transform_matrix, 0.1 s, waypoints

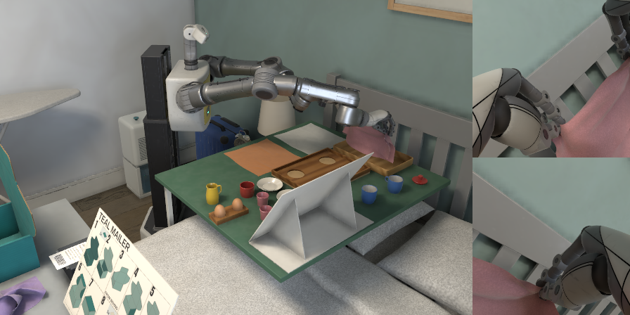R 917 -338 176, 53 22 -82, 76 31 57, 0, tips 18 47 134, 27 55 136, 4 52 135, -11 51 132. L 787 -198 182, 43 13 -89, -86 -26 -45, 0, tips 20 -55 130, 28 -62 136, 5 -59 135, -11 -53 132. Base. Camera 449 -2114 978, -8 88 -47, 100 8 -1
right matrix: -0.383 0.758 0.529 0.917 0.924 0.314 0.218 -0.338 -0.001 0.572 -0.820 0.176; gripper: 0.000; thumb: 0.018 0.047 0.134; index: 0.027 0.055 0.136; middle: 0.004 0.052 0.135; ring: -0.011 0.051 0.132
left matrix: 0.285 -0.857 0.429 0.787 -0.958 -0.256 0.125 -0.198 0.003 -0.447 -0.895 0.182; gripper: 0.000; thumb: 0.020 -0.055 0.130; index: 0.028 -0.062 0.136; middle: 0.005 -0.059 0.135; ring: -0.011 -0.053 0.132
base: 0.000 0.000 0.000

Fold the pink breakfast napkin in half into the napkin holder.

right matrix: -0.383 0.759 0.526 0.901 0.924 0.314 0.219 -0.352 0.001 0.570 -0.822 0.182; thumb: 0.023 0.087 0.112; index: 0.018 0.030 0.123; middle: 0.006 0.041 0.128
left matrix: 0.286 -0.859 0.425 0.772 -0.958 -0.257 0.125 -0.212 0.002 -0.443 -0.897 0.189; thumb: 0.022 -0.081 0.114; index: 0.021 -0.038 0.125; middle: 0.005 -0.048 0.129
base: 0.000 0.000 0.001
